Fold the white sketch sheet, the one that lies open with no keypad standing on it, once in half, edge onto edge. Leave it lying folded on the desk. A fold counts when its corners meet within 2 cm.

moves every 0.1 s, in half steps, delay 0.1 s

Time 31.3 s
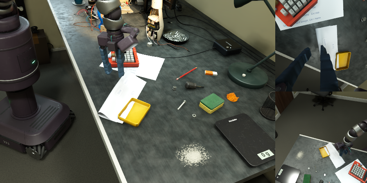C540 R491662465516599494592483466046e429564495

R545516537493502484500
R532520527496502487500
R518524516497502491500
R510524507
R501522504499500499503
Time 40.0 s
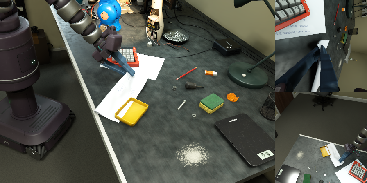C540 R504665472572568485566427486002e407568489

R500496497493518499500
R499494493493522496500
R500494492492518489500e529506553
R503492486489510480500
R504494487486504474500
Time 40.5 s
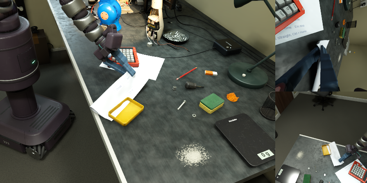C540 R504665470571564472561423480002e415566501

R504494487486500474500
R506490492489498477500
R503492494492500483500
R500494497496500490500
hold
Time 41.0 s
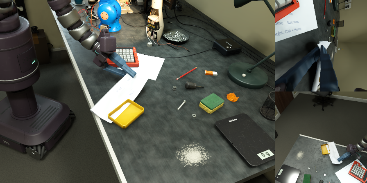C540 R505664467582545465543411488002e414576497

R500494500499500499500
hold
hold
hold
hold
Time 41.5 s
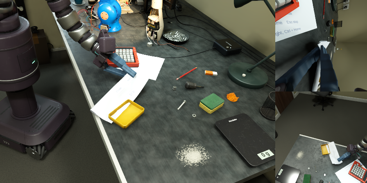C540 R506664467583544465542410488002e414576498

hold
hold
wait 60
R497502500504504504500
R496508501508508511500
R494514503513514518500
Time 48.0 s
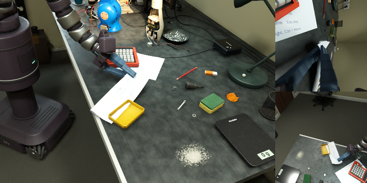C540 R505664467582545465543411487002e414576498

R491520506517518523500
R490520504518520527500
R493516504518518527500
R496514507515510521500
R500508506511504514500
